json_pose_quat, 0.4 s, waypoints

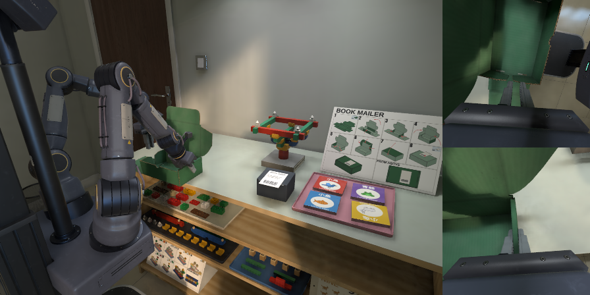R 491 -98 44, 55 0 -83, 0 -100 0, 9. L 464 128 124, -1 -7 -100, -100 -8 1, 15. Base. Camera -320 -838 579, 76 54 -37, 56 -82 -4
{"right": {"position": [0.491, -0.098, 0.044], "rotation": [0.001, 0.957, 0.000, 0.289], "gripper": 0.009}, "left": {"position": [0.464, 0.128, 0.124], "rotation": [0.029, 0.736, -0.676, 0.022], "gripper": 0.015}, "base": [0.000, 0.000, 0.000]}

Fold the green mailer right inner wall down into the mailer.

{"right": {"position": [0.490, -0.099, 0.040], "rotation": [0.002, 0.959, -0.001, 0.284], "gripper": 0.000}, "left": {"position": [0.441, 0.175, 0.129], "rotation": [0.103, 0.874, -0.475, 0.012], "gripper": 0.010}}
